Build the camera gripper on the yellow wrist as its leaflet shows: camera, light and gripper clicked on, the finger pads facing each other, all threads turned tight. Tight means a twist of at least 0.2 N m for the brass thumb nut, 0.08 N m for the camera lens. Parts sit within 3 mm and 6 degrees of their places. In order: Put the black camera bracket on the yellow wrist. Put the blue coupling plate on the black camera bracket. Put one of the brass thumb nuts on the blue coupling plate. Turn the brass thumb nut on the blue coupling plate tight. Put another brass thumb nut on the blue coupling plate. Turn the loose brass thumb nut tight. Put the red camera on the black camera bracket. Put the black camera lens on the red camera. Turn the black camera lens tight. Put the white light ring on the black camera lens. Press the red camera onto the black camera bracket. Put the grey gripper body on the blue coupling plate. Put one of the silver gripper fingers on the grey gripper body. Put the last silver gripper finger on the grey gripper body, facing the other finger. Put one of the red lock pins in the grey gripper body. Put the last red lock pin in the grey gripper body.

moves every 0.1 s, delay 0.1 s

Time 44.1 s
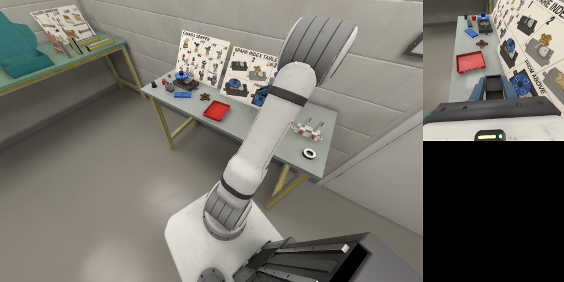C552 R543612424442563552561490579036e534529325 E462552

E406499
E440499
hold
hold
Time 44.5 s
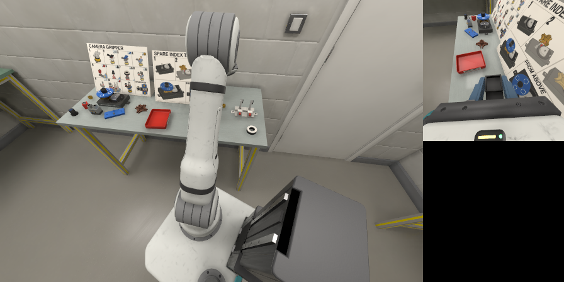C552 R469612427427563528528490596036e497529332 E440552

hold
hold
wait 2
R494503492499498500500
R488507484498496501500
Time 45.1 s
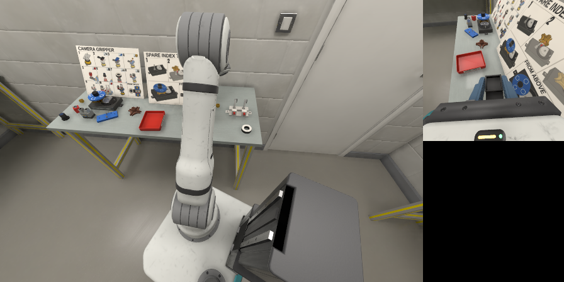C552 R460612426426563524524490597036e493529332 E438552

R483510476497495501500
R482510474496495501500
R483509476496495501500
R488506482497496501500
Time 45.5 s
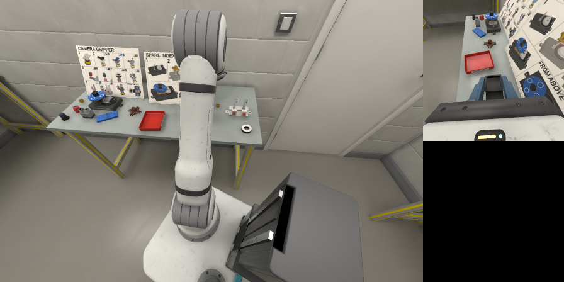C552 R454616417424562517518494598037e491528330 E438552

R494503491
hold
R500500499500499500500
hold
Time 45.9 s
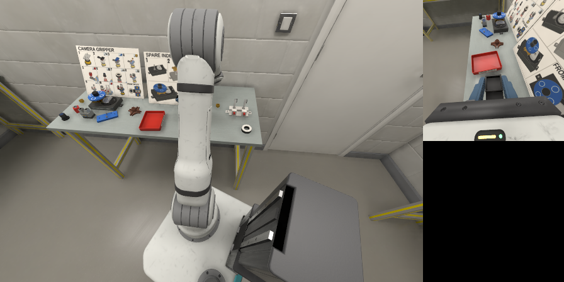C552 R451617412423562513514497599036e490527330 E438552

hold
hold
hold
R503502507499499500500
R507506514499498500500
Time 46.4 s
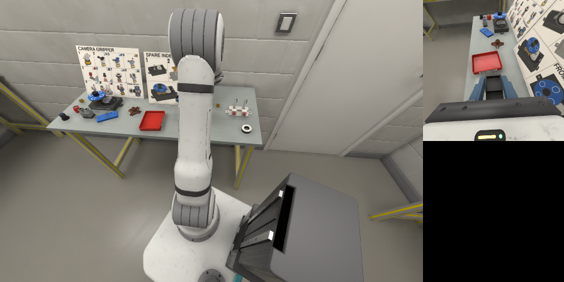C552 R451617412423562512513497599036e490528330 E438552

R510512520498497501500
R511515519498496501500
R507517513
R503515505
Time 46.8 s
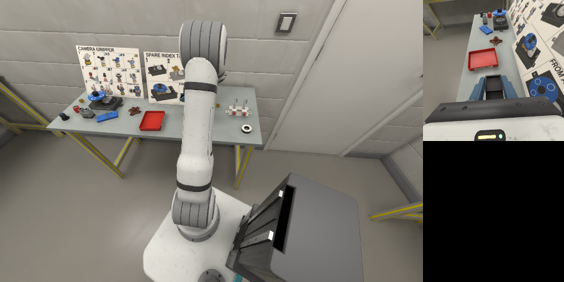C552 R455622419422562507509500600036e492534339 E438552

R500508500
hold
hold
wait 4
R501502498
